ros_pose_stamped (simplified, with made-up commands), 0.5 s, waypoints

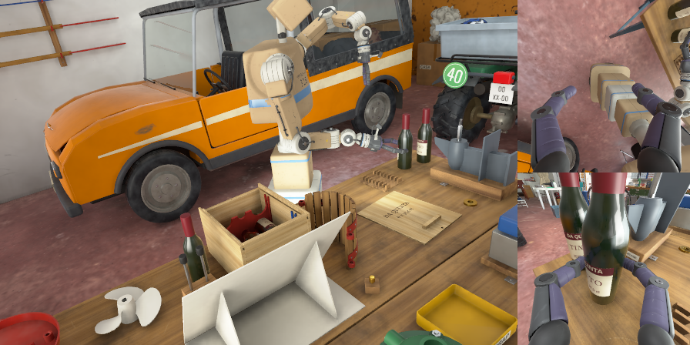R 507 -111 93, 97 0 -24, 0 -100 -1, 50, tips 0 -33 145, 0 34 146. L 374 297 291, 6 -20 -98, 11 -97 21, 86, tips 0 52 146, 0 -51 147. Base. Camera 305 -1642 730, -26 87 -42, 97 22 -14
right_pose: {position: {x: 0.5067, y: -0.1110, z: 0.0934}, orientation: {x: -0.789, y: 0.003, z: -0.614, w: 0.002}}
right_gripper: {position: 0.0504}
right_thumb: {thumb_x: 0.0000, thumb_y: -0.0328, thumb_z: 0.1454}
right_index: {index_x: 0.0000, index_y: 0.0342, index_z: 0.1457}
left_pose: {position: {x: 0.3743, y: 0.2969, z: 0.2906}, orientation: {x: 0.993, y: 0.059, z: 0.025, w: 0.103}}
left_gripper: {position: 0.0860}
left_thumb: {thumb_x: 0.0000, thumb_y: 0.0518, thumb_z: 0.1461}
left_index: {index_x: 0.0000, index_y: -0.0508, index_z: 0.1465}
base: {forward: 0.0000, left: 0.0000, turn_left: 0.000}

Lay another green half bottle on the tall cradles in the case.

right_pose: {position: {x: 0.4978, y: -0.1132, z: 0.1469}, orientation: {x: -0.755, y: -0.087, z: -0.648, w: -0.046}}
right_gripper: {position: 0.0359}
right_thumb: {thumb_x: 0.0000, thumb_y: 0.0032, thumb_z: 0.1315}
right_index: {index_x: 0.0000, index_y: -0.0140, index_z: 0.1248}
left_pose: {position: {x: 0.3742, y: 0.2972, z: 0.2906}, orientation: {x: 0.993, y: 0.059, z: 0.025, w: 0.103}}
left_gripper: {position: 0.0861}
left_thumb: {thumb_x: 0.0000, thumb_y: 0.0514, thumb_z: 0.1459}
left_index: {index_x: 0.0000, index_y: -0.0516, index_z: 0.1464}
base: {forward: -0.0004, left: 0.0000, turn_left: 0.000}
